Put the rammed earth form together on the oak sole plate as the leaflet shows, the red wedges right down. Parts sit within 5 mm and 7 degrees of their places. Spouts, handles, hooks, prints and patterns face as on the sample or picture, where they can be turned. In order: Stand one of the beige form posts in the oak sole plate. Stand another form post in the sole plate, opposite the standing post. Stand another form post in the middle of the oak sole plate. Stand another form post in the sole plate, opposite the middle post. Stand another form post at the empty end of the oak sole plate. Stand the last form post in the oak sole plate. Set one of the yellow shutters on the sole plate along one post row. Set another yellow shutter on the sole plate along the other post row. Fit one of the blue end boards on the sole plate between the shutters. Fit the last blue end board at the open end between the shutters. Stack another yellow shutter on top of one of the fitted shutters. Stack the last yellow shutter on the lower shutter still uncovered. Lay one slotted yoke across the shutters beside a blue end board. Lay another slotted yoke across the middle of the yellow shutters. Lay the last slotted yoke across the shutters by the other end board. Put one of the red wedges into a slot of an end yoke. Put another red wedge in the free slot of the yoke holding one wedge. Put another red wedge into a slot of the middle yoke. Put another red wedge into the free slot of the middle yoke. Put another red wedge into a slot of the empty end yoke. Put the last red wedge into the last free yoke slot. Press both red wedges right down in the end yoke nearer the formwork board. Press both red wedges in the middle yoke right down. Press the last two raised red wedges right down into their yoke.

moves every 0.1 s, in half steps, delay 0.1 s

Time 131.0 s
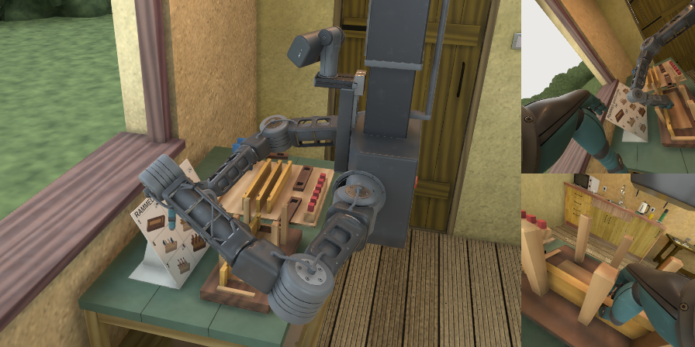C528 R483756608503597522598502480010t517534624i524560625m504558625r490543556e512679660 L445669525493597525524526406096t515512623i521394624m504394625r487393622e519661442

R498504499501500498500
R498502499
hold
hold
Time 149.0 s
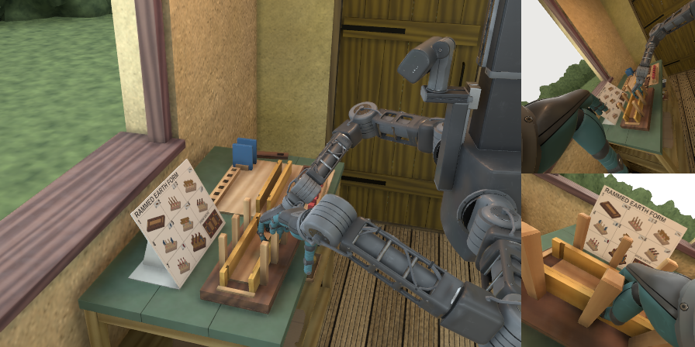C528 R508755612498599484404503527010t516534624i524560625m506559625r490543556e588674679 L519669485489597524540526412096t515512623i521394624m504394625r487393622e606662416

R500502500
R500504500499500502500
R502504501498500503500
hold
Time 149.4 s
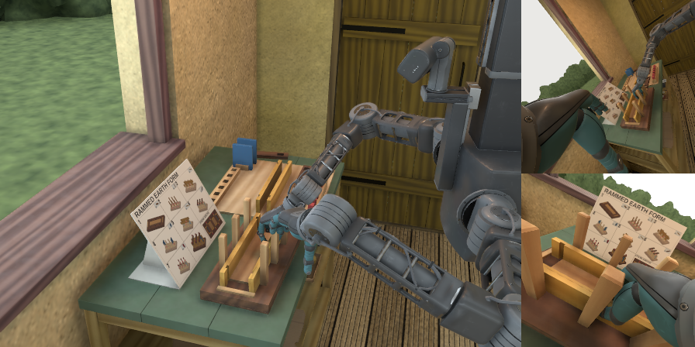C528 R508756612497598483404501527010t516534624i524559625m506559625r490543556e588674680 L519669485489597524540526412096t515512623i521394624m504394625r487393622e606662416

hold
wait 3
R500502500t502515495i499493497m500493497
Rt499500500i500499500m500499500
Rt500498500i500502500m500502500
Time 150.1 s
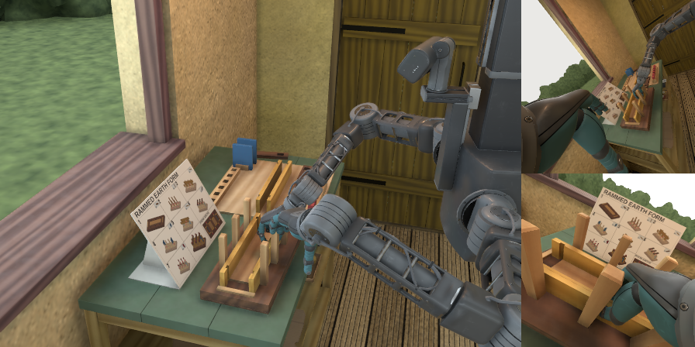C528 R508756612496598483404501527012t516533624i524560625m506560625r490543556e589675680 L519669485489597524540526412096t515512623i521394624m504394625r487393622e606662416

Rt500497500i500504500m500504500
Rt500494500i500508500m500508500r500499502
Rt500493500r500498506
Rt500496500i500504500r500497507
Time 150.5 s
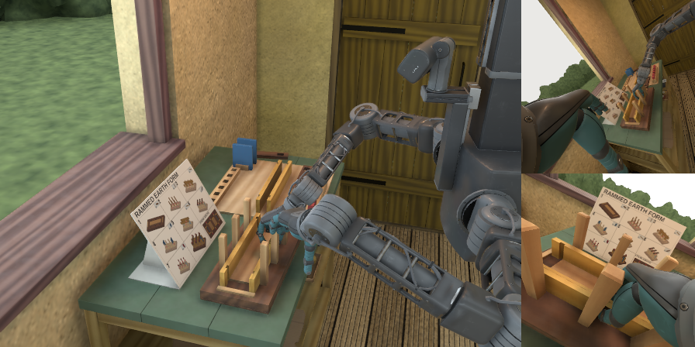C528 R508756612496598483404501527027t515526625i524568626m506567625r490541560e589675680 L519669485489597524540526412096t515512623i521394624m504394625r487393622e606662416

Rm500501500r500498506
R499486502r500499504
R500462504
R501436510e511468512
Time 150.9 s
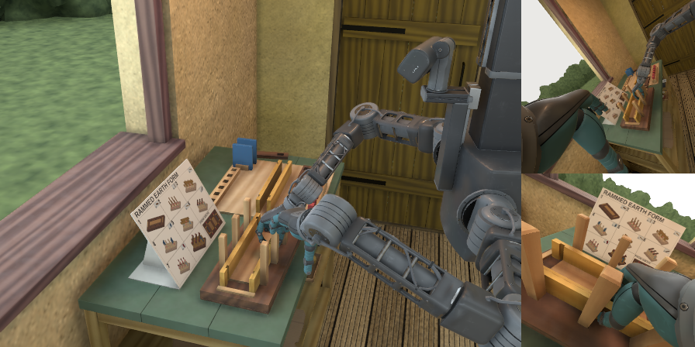C528 R508753612496598483404501527028t515525625i524568625m506568625r490540565e589673680 L519669484489597524540526412096t515512623i521394624m504394625r487393622e606662416

R502416516500502500500r500500501e518460516
R503406528500510500500e526460522
R505404548500518500500e535464527
R509414568499526502500e544470528 Le500504500
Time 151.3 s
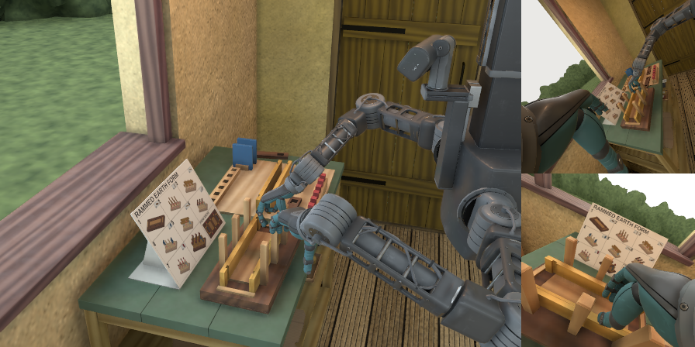C528 R509732620494598483407500536028t515525625i524568625m506568625r490540566e595665685 L519669485489597524540526412096t515512623i521394624m504394625r487393622e606661416

R509422582501532503500e550472530
R510436592501534503500
R510446599501536503500
R510456606501536503500
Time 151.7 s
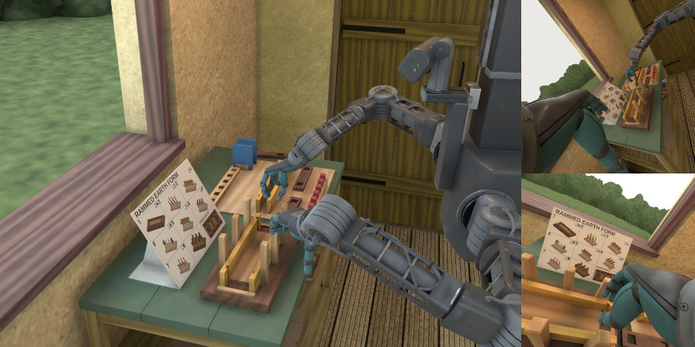C528 R510720638488598485417498556028t515525625i524568625m506568625r490540566e606661691 L519669485489597524540526412096t515512623i521394624m504394625r487393622e606662416

R510466609499536502500
R510474609499536502500e544498517
R509478611501536503500e539498513
R510484614500536504500e540498512
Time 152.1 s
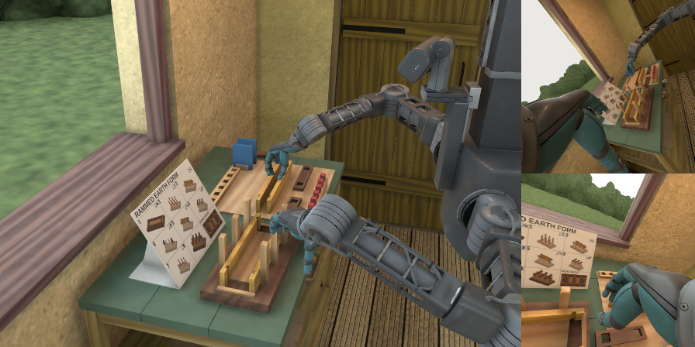C528 R512713664482598489437497578028t515525625i524568625m506568625r490540566e615661695 L519669485489597524540526412096t515512623i521394624m504394625r487393622e606661416

R512490615500536504500
R512494615500536504500
R511498612499536502500
R511504612499536502500
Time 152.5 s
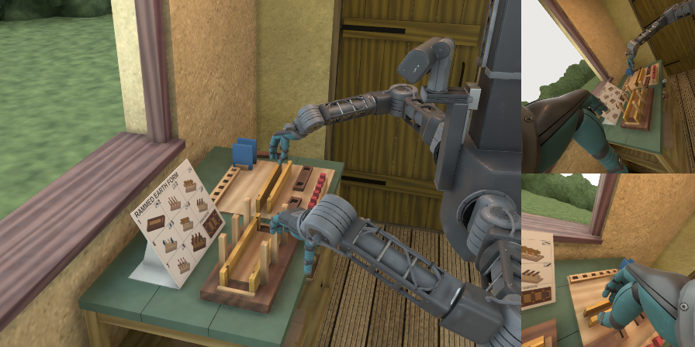C528 R513712685478597492457497590028t515525625i524568625m506568625r490540566e622662697 L519669484489597524540526412096t515512623i521394624m504394625r487393622e606662416

R511506612498536503500
R510510614500536504500
R510514614500534504500e498498499
R509518611498534503500
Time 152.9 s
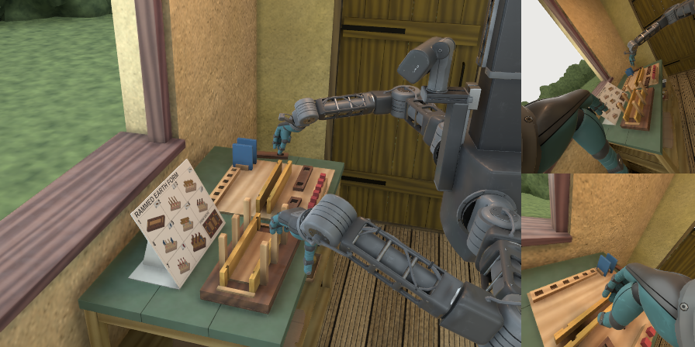C528 R515714710474597497481498598028t515525625i524568625m506568625r490540566e624663697 L519669485489597524540526412096t515512623i521394624m504394625r487393622e606662416

R510518609498536503500
R512528607498532503500
R510534606498526503500
R508540591499518502500
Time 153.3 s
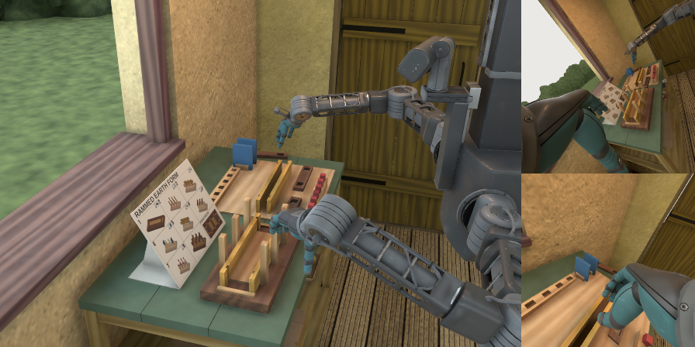C528 R517720733472596501504500600028t515525625i524568625m506568625r490540566e620664697 L519669485489597524540526412096t515512623i521394624m504394625r487393622e606661416

R505546565502510501500
R502546537
R500542514e491502499
R501528503
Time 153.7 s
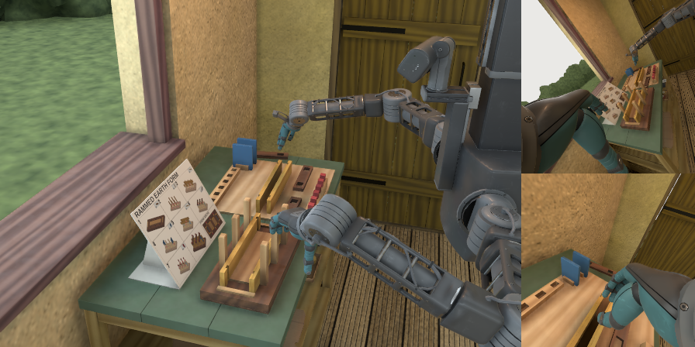C528 R517730743471596503509500600028t515525625i524568625m506568625r490540566e617666696 L519669484489597524540526412096t515512623i521394624m504394625r487393622e606661416

R500512500
hold
hold
hold
B503500499
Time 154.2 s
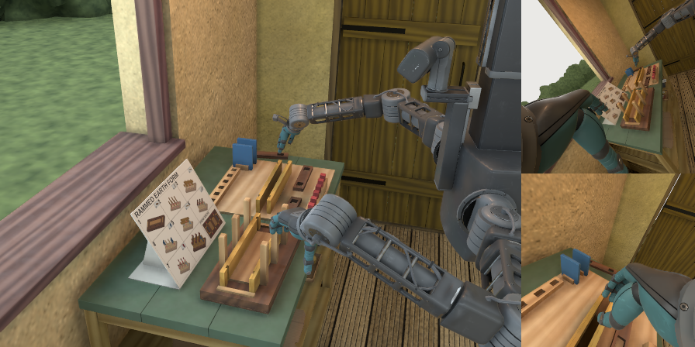C528 R517731743471596503509500600028t515525625i524568625m506568625r490540566e617666695 L519669485489597524540526412096t515512623i521394624m504394625r487393622e606661416

B511498497
B522496493
B534495489
B544493486
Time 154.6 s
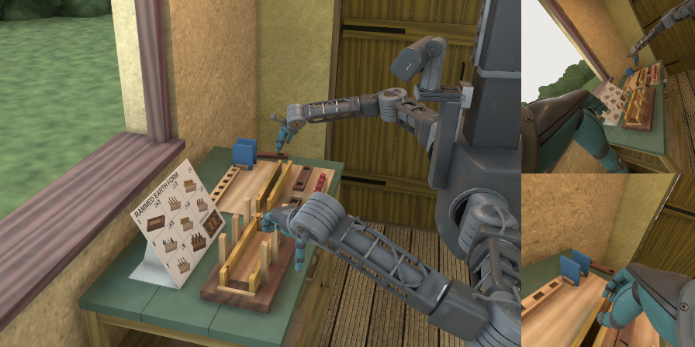C528 R512731748471596504511500599028t515525625i524568625m506568625r490540566e611666698 L507669490490597524538526411096t515512623i521394624m504394625r487393622e595661418

B553491483
B559491481
B564492480
B566493479
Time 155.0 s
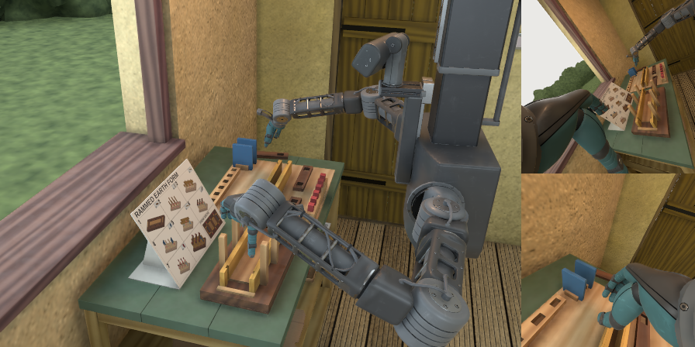C528 R497731762472596505517500599028t515525625i524568625m506568625r490540566e595666706 L479669505491597525532526409096t515512623i521394624m504394625r487393622e564661428

B567494479
B564495479
B560496481
B554497483
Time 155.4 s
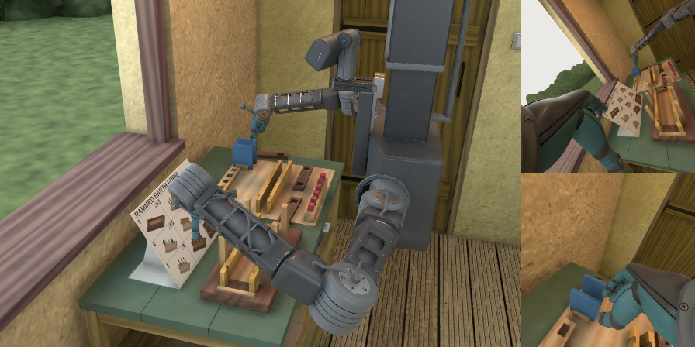C528 R483730776472596507522500597028t515525625i524568625m506568625r490540566e577666714 L449669520492597525527526407096t515512623i521394624m504394625r487393622e530661438

B546498485
B536499488
B525500492
B513500496
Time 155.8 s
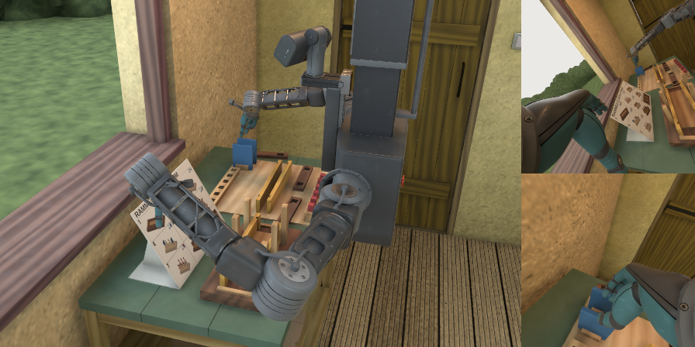C528 R476730782472596508526500597028t515525625i524568625m506568625r490540566e567666719 L434669528493597525524526407096t515512623i521394624m504394625r487393622e509661445

hold
hold
hold
hold
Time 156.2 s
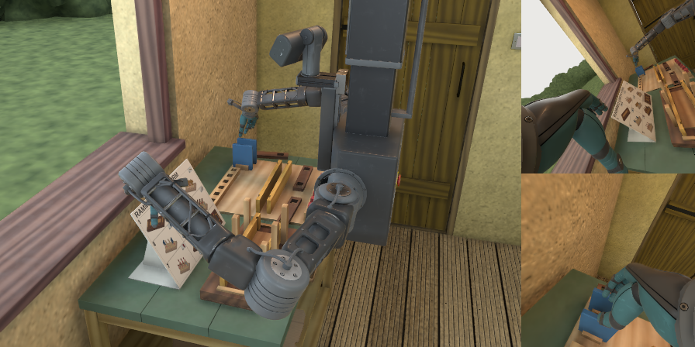C528 R477731782472596508526500597028t515525625i524568625m506568625r490540566e566666719 L434669528493597525524526407096t515512623i521394624m504394625r487393622e508661445

hold
hold
hold
R502522501
R502542501
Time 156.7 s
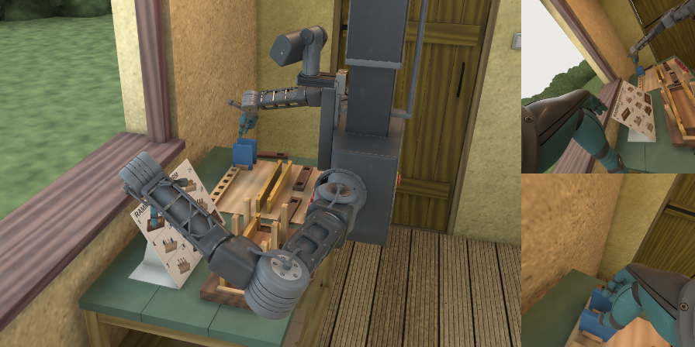C528 R476732783472596508526500597028t515525625i524568625m506568625r490540566e566666719 L434669528493597525524526407096t515512623i521394624m504394625r487393622e508661445

R503544499
R501532498500498500500
R500518500
hold
